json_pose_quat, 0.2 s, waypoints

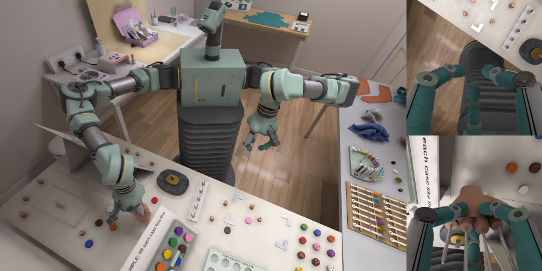R 542 -310 153, 0 0 -100, -76 -65 0, 26, tips 0 -19 145, 15 8 145, -24 13 146. L 424 107 323, 0 0 -100, 55 -84 0, 28, tips 0 22 147, 19 -11 147, -19 -11 147. Base. Camera 851 -142 844, -67 11 -73, 10 99 6
{"right": {"position": [0.542, -0.310, 0.153], "rotation": [0.002, 0.908, -0.420, 0.001], "gripper": 0.026, "thumb": [0.000, -0.019, 0.145], "index": [0.015, 0.008, 0.145], "middle": [-0.024, 0.013, 0.146]}, "left": {"position": [0.424, 0.107, 0.323], "rotation": [0.001, -0.959, -0.285, 0.002], "gripper": 0.028, "thumb": [0.000, 0.022, 0.147], "index": [0.019, -0.011, 0.147], "middle": [-0.019, -0.011, 0.147]}, "base": [0.000, 0.000, 0.000]}

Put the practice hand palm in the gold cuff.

{"right": {"position": [0.518, -0.293, 0.158], "rotation": [0.002, 0.979, -0.205, 0.001], "gripper": 0.012, "thumb": [0.000, -0.015, 0.144], "index": [0.010, 0.009, 0.144], "middle": [-0.014, 0.007, 0.142]}}
